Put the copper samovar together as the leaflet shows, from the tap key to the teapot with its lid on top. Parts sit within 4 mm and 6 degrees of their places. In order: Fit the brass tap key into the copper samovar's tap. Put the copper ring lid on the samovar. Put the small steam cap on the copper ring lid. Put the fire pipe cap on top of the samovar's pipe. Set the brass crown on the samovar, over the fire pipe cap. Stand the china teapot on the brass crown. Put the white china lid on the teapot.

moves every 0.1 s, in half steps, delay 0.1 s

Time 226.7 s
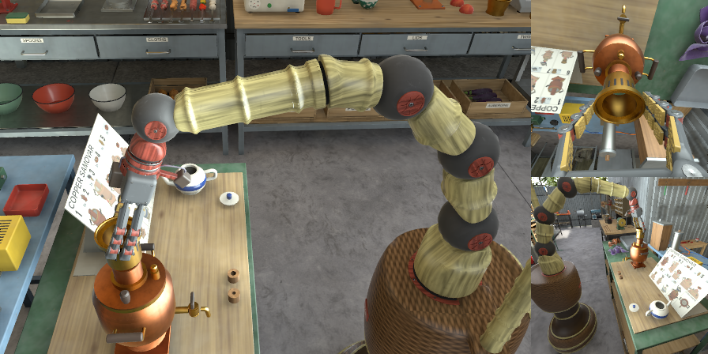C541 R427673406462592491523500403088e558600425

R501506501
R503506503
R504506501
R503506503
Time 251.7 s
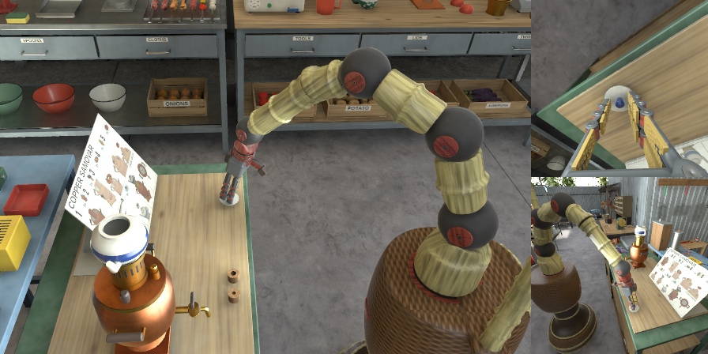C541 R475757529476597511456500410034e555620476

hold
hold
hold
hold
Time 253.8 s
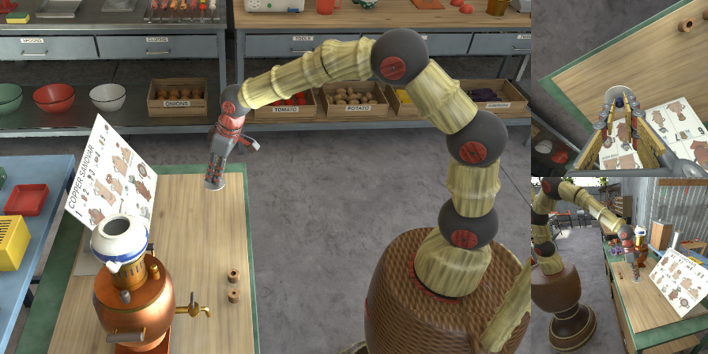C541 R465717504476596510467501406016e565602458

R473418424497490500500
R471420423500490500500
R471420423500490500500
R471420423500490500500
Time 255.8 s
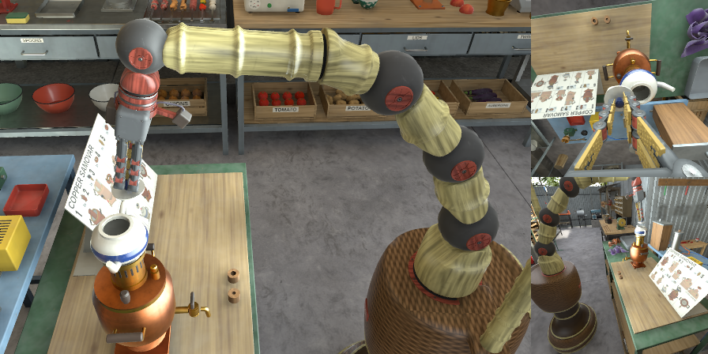C541 R432647417475597500502501400016e554599427

R479516438499494501500
R489536462499494501500
R497538486
R501530499499498501500
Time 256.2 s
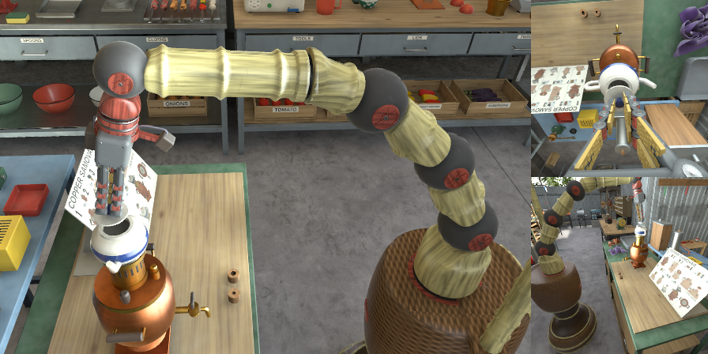C541 R427652405474597499506501400016e548604421

R504516501
hold
hold
hold
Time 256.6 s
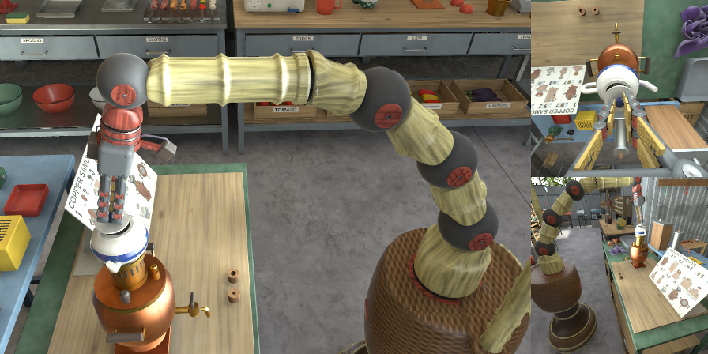C541 R427655405474597499506500400016e548604421

R503498503
hold
R503498506
R504496507
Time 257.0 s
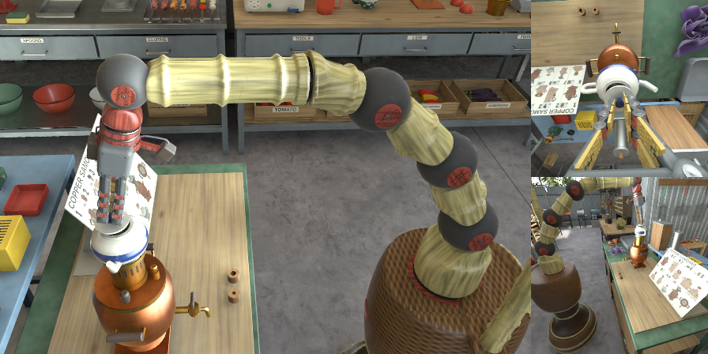C541 R427656405474597499506500400016e548604421

hold
R504496504
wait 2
R506498503
R509502505497500500500
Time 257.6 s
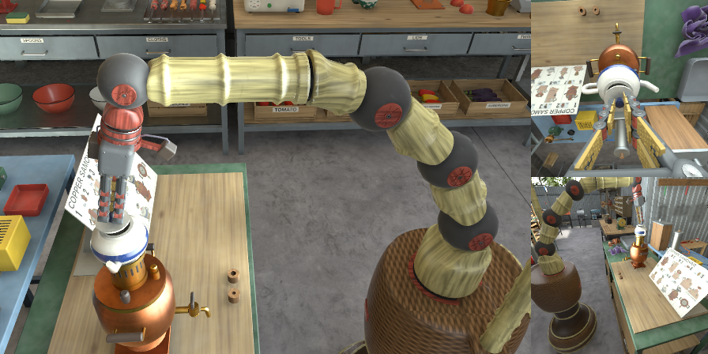C541 R427656406474597499506500400016e549603422

R510504507
R507506507
R504508504499500499500
R501510501
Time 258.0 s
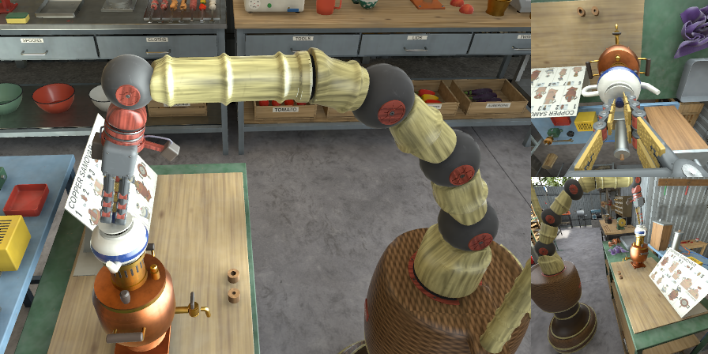C541 R428657406474597498506499400016e550602422

R501508501
R504506501
R504506501
R504508501
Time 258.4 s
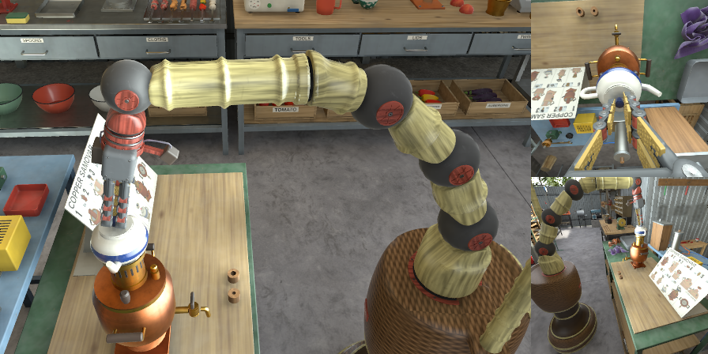C541 R428659406475597497506499400016e550603422

R503496503
hold
hold
hold
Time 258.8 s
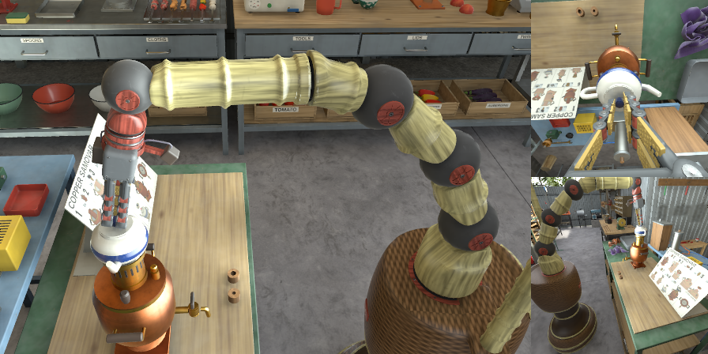C541 R428659406475597497506499400016e549603422

hold
hold
R504496501500500500528
hold
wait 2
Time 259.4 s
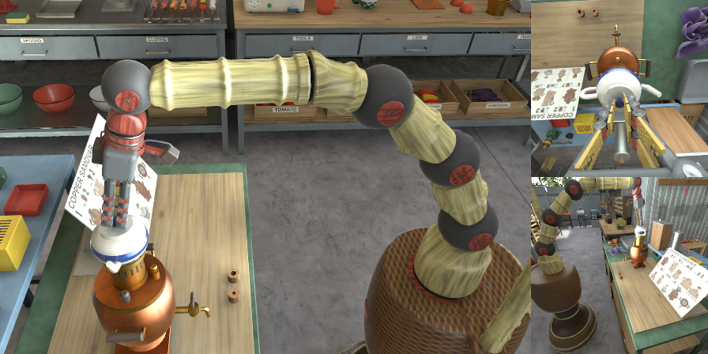C541 R428659406475597497506499400016e550603422

hold
hold
hold
hold
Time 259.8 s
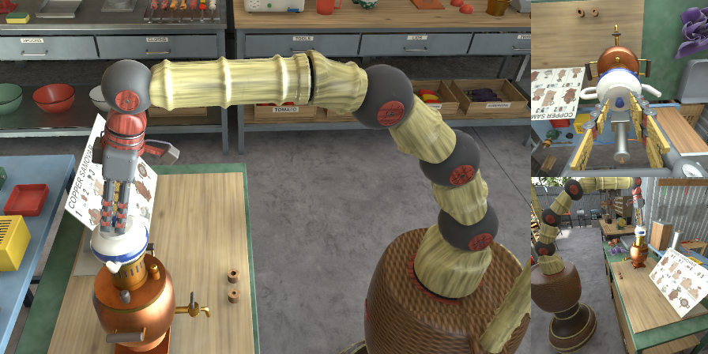C541 R428659406475597497506499400044e550603422

hold
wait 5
R509474503
R514450502
R521426504
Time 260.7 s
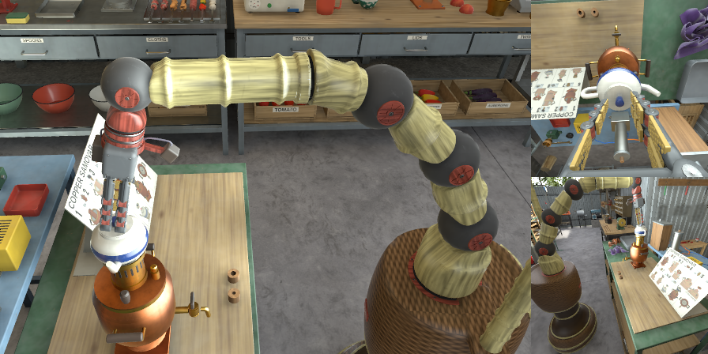C541 R429657406475597497506499400044e550603422

R526416505
R526410505
R524416504
R520426502
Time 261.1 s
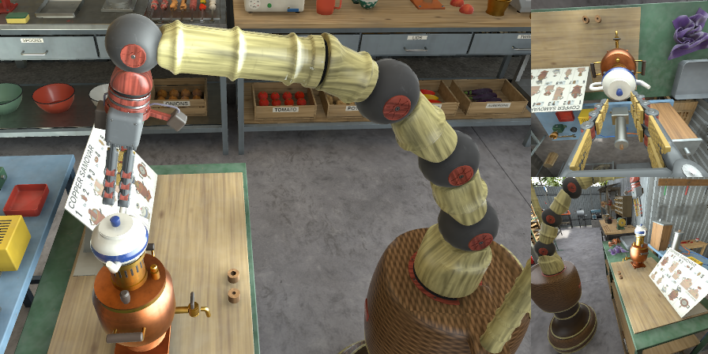C541 R433640407475597497506499400044e552600423

R518436504
R516450504
R513460504
R509476503
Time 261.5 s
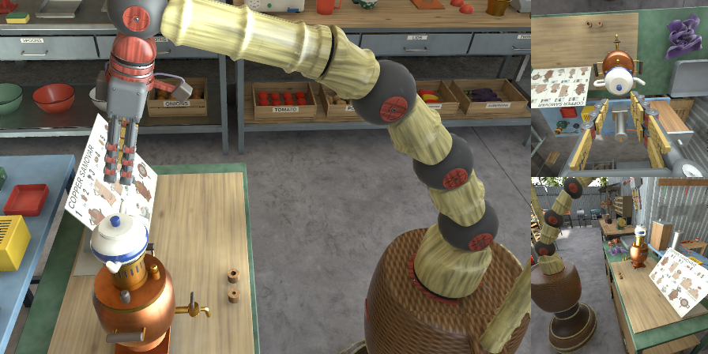C541 R436628407475597497506499400044e550601422

R506490503
hold
hold
hold
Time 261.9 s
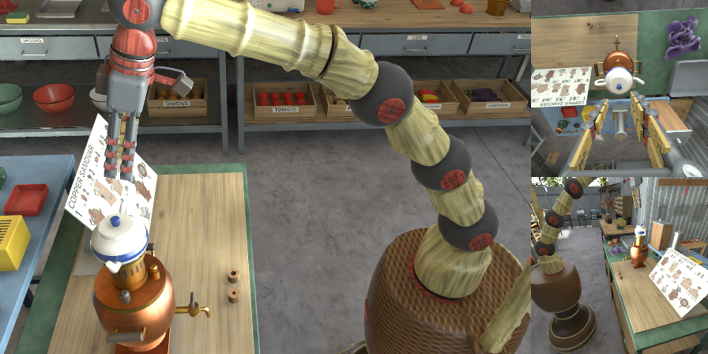C541 R437626407475597497506499400044e549601422

hold
hold
hold
hold
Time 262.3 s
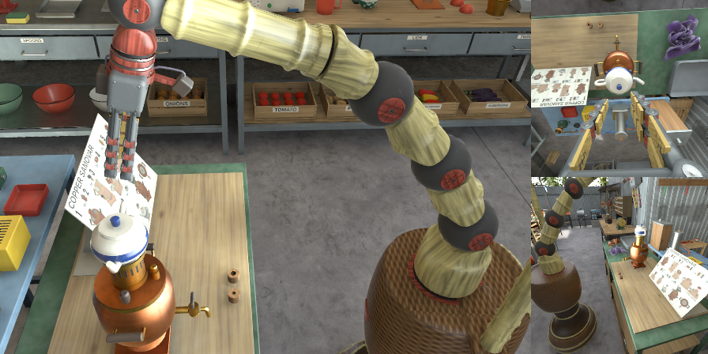C541 R437626407475597497506499400044e549601422

hold
hold
hold
hold
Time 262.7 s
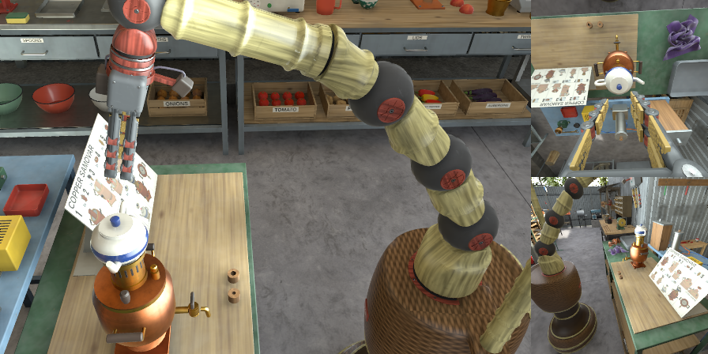C541 R437626407475597497506499400044e549601422

done
